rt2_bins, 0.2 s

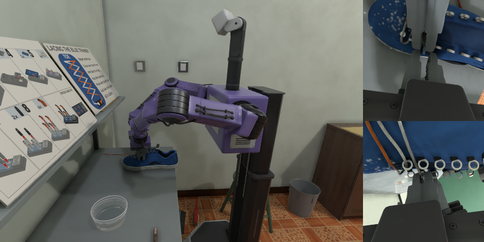R 489 -68 96, -18 76 -63, -98 -8 17, 4. L 481 -30 82, 3 -34 -94, -100 -9 0, 12. Base. Camera 379 862 567, -11 -94 -31, -99 10 2

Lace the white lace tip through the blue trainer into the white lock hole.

0 128 129 128 128 128 128 255 128 127 128 128 128 128 221 128 128 128
